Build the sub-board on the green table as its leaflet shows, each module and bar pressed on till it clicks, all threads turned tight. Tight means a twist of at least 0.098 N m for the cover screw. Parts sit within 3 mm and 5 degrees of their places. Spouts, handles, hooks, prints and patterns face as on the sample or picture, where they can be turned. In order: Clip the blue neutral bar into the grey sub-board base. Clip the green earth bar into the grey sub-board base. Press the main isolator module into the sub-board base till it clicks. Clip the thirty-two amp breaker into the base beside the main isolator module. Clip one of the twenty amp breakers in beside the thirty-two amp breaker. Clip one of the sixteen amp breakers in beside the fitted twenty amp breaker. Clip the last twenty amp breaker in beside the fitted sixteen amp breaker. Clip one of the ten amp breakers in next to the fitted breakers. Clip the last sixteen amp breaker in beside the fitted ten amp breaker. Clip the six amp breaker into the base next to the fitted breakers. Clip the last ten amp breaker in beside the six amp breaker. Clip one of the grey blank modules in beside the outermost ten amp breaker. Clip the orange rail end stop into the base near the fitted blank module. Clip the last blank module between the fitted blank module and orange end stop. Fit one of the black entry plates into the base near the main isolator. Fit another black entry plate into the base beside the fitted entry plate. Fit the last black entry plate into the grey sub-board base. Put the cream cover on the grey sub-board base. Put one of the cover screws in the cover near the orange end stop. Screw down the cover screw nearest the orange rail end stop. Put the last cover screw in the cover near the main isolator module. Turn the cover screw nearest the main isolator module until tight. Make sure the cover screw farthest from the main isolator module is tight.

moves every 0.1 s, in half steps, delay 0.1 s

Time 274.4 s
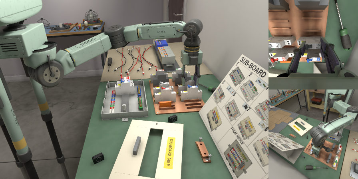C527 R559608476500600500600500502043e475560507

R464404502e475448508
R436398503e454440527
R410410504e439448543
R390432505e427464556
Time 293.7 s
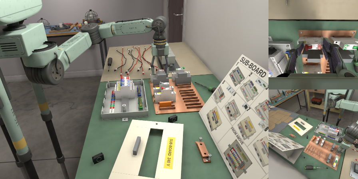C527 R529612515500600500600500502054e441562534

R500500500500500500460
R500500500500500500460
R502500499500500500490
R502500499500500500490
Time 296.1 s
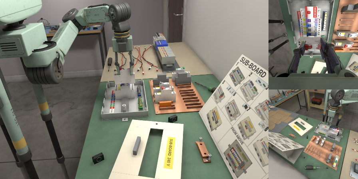C527 R484594471500600500600500502043e422545535

R497556497
R500532500
R500514500
hold
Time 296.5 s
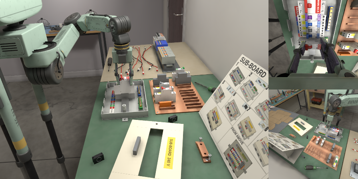C527 R484602471500600500600500502043e422549536

R500500500
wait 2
R500504500
R498508501
R500514503
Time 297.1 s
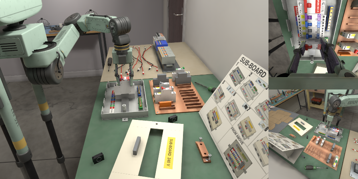C527 R484603471500600500600500502043e422550537

R500518503
R500522503
R498524501
R498522501
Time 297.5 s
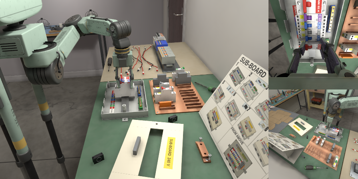C527 R484608471500600500600500502043e422552538

R498518501e500502500
R498516501e500502500
R500516500e498502501
R500518500
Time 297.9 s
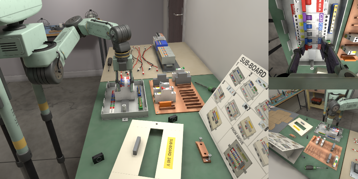C527 R483612471500600500600500502043e422553538

R500520500
R500528500
R500534500
R500538500
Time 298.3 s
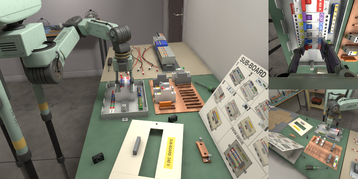C527 R483612471500600500600500502044e422553538

R500542500
R500542500
hold
R504504502500500500500
hold
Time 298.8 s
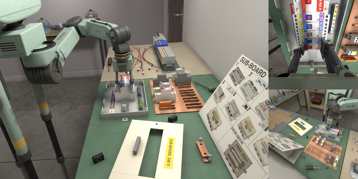C527 R483612471501600500600499502044e422553538

hold
hold
hold
R503502500
hold
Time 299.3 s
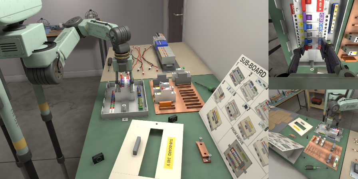C527 R483612471501600500600499502044e422554538

R502502499
R502504499
R502508499498500501507
R502504499
R502500499
R502498499
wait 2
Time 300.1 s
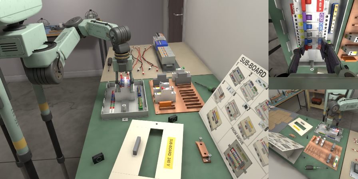C527 R483612471500600500600500502044e422554538

hold
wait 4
R502498499498500501518
hold
hold
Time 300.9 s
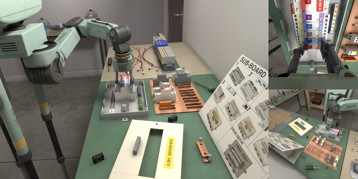C527 R484612471500600500600500502051e422554538

hold
hold
hold
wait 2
R500486500
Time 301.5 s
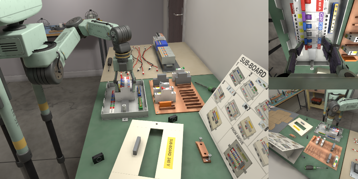C527 R484612471500600499600500502062e423554538

R503468500e498478494
R518444503
R541432504
R576438505e554472477
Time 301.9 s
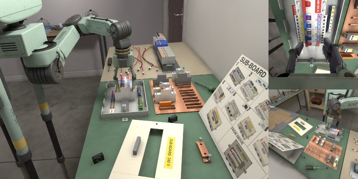C527 R486603471500600499600500502062e424549536

R606456509e574476470
R620476510e585488466
R624490511502500499500e589500462
R618502511e581502462
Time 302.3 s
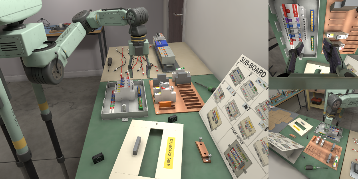C527 R508595473499600499600501502062e441546529

R610510510e573508463
R586522507e557514471
R555532505
R528530505
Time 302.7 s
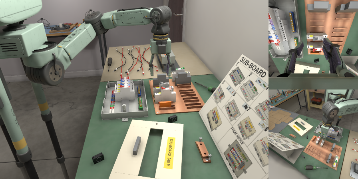C527 R528598475499600500600501502062e454549523

R510522502
hold
hold
hold
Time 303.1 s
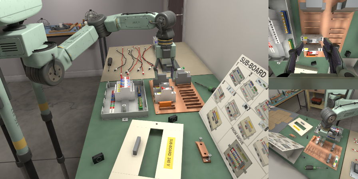C527 R530601475500600500600500502062e454551524

R498512501
R497526500
R497542500
R500548500e502520506
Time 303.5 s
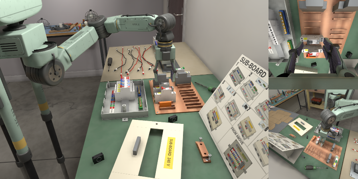C527 R529606475500600500600500501062e454553525

R500540500e500514506
R500526500e500508503
hold
R500504500
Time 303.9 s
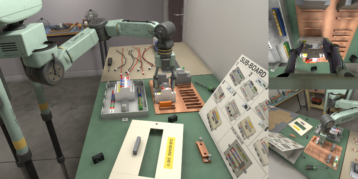C527 R530612475500600500600500502062e454555525

hold
R500500500500500500460
R500500500500500500460
R500500500500500500460
R500500500500500500460
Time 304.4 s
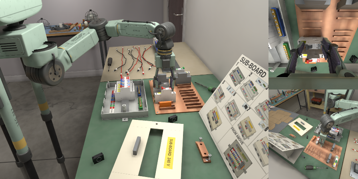C527 R530612475500600500600500502049e454555525

R500500500500500500460
R500500500500500500490
R500500500500500500490
R500500500500500500490
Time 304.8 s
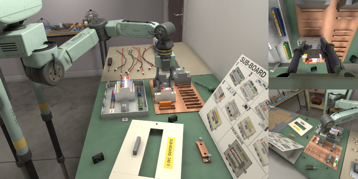C527 R530612475500600500600500502044e454555525

hold
hold
hold
hold
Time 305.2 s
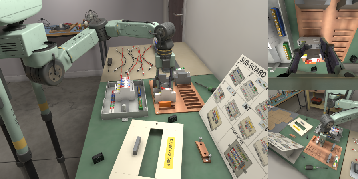C527 R530612475500600500600500502043e454555525

R500484500
R496464501
R475438495
R445420489e464456507
R415420481e444450515
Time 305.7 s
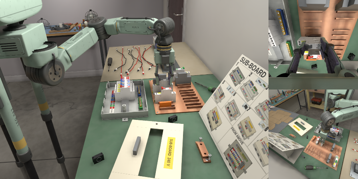C527 R526603475500600500600500502043e450550526

R394434479e432458519
R385450478e429470522
R380458475e426476522
R381474476e429484519
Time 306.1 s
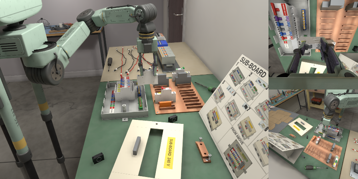C527 R504590470501600500600499502043e435543530

R391496478e439496519
R423528485e459510517
R454556490e479522516
R480564496e494526511
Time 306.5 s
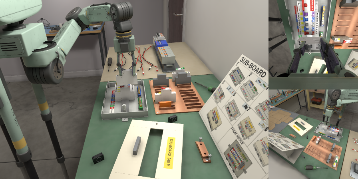C527 R485592466501600500600499502043e426544534

R493556498e499522508
R499536498
R500516500
R500504500
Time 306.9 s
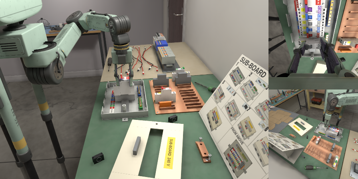C527 R484602466500600500600500502043e426547535

hold
hold
R501504502
R501508504
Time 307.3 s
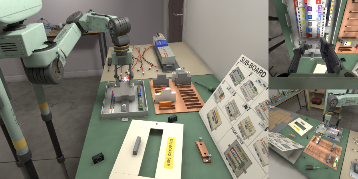C527 R484602466500600500600500502043e426547535

R501514504
R500518503
R498522501
R498524501
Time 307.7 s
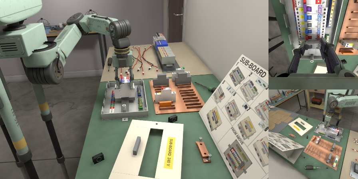C527 R484606466500600500600500502043e426550536

R498522501
R498520501
R498516501e497498500
R498516501
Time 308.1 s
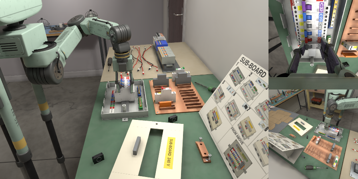C527 R483611467500600500600500502043e426551537

R500516500
R500520500
R500528500
R500532500
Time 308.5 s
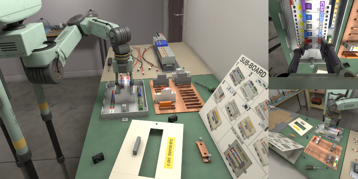C527 R483611467500600500600500501044e426551537

R500538500
R500542500
hold
hold
R503502500500500500500
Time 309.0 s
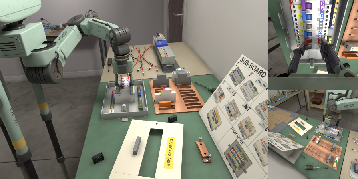C527 R483612467501600500600499501044e426552537

hold
hold
hold
hold
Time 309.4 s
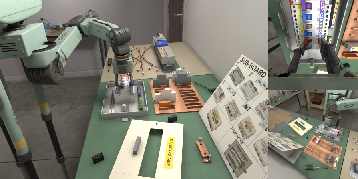C527 R483612467501600500600499501044e426552537

R503506500
R504510502498500501507
R504506502
R503502500
R503500500
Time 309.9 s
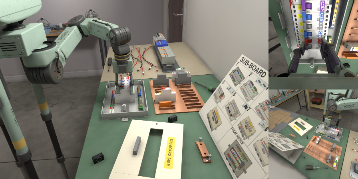C527 R483612467500600500600500501044e426552537

hold
hold
R504500502498500501518
hold
hold
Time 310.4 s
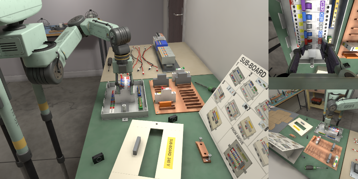C527 R484612467500600500600500501045e426552537

hold
R499500498
hold
hold
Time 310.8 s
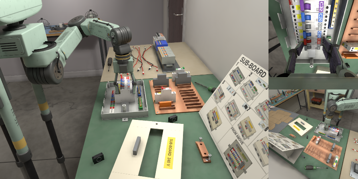C527 R484612467500600499600500501062e426552537

hold
R500484500
R504466502e498478494
R516444512
R535432525
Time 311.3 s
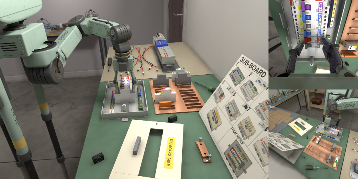C527 R484607467500600500600500501062e426549536

R564438543
R588454558e529490488
R602470568e538494486
R607480571e545498485
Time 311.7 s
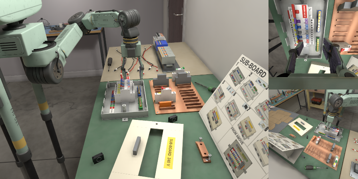C527 R499595477499600499600501501062e431547534

R606490572e552506484
R608494573e557508480
R608498573e561510476
R610500574503500497500e563510472
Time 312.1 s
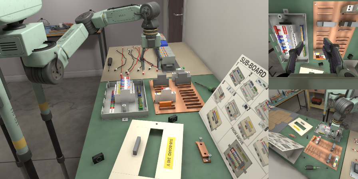C527 R521593492499600499600501501062e443549530

R608504573e566510466
R608508573e575514458
R603514569e576516453
R596522565e576520447
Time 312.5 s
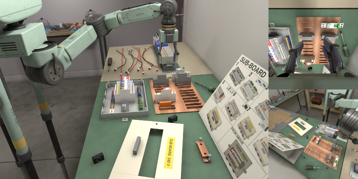C527 R543593507499600499600501501062e459552521

R572532549e558522457
R549540532
R526534517
R509524508
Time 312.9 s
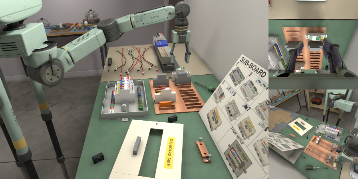C527 R556600516499600499600501501062e468556514

hold
hold
hold
R499512498
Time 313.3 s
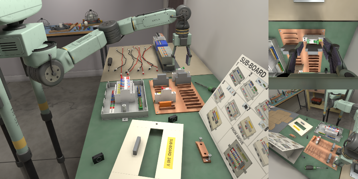C527 R557601516500600500600500501062e468557515

R499526498
R500542500
R500548500
R500540500
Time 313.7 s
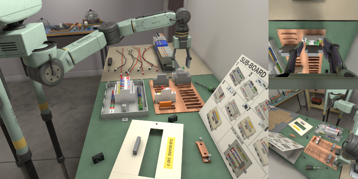C527 R556608516500600500600500501062e467561517

R500526500
R500512500
hold
hold
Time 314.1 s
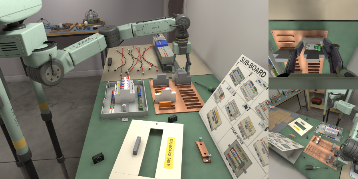C527 R556612516500600500600500501062e467563517

R500500500500500500460
R500500500500500500460
R500500500500500500460
R500500500500500500460
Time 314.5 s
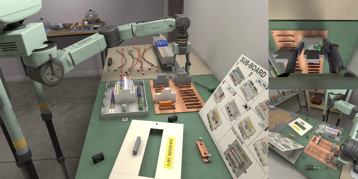C527 R556612516500600500600500501053e467563517

R500500500500500500460
R500500500500500500490
R500500500500500500490
R500500500500500500490
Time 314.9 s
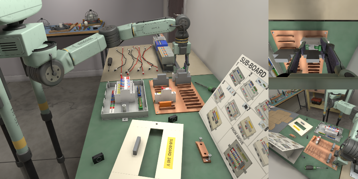C527 R556612516500600500600500502044e467563517

hold
hold
hold
hold
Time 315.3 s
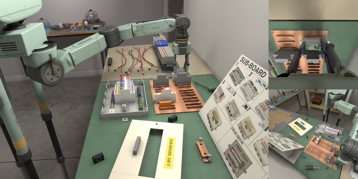C527 R556612516500600500600500502043e467563517

R499484498500498500500e500486497
R497464497500494500500e496476495
R485430489502482499500e492460499
R470410478500466500500e480452504
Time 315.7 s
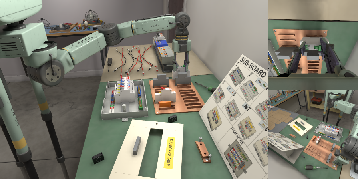C527 R555606515500600500600500507043e466558517

R450404464500440500500e462444514
R434416452498418501500e447444522
R424436444498406501500e440450526
R419452441498400501500e436452524
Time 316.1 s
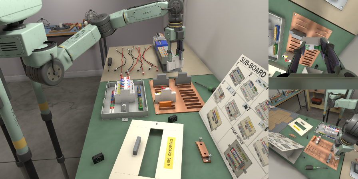C527 R543588506501600501582499557043e455547521

R418470439498400501500e438456520
R418478439498398501500
R418484439498398501500e449480518
R416490438497396503500e455496521
